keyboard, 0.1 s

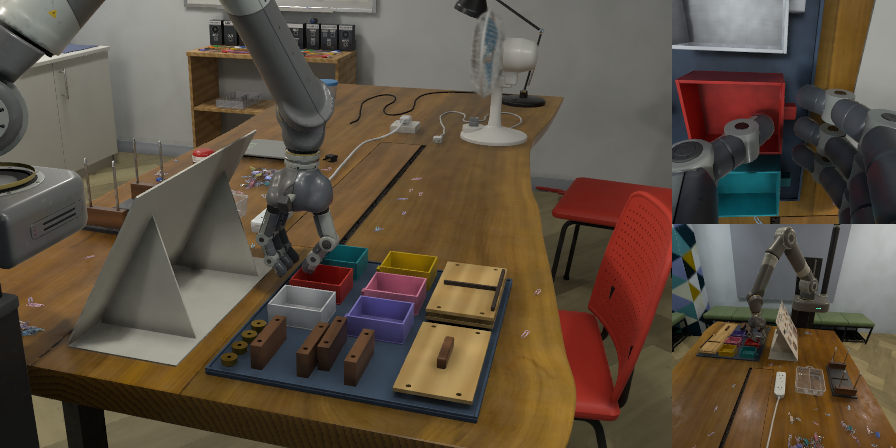R -67 543 1265, -5 100 1, -95 -6 31, 18, tips 0 -21 176, 30 19 178, 0 19 178, -30 19 178. Base. Camera 609, 0 35 94, 100 0 0

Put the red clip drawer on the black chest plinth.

> f5 q1
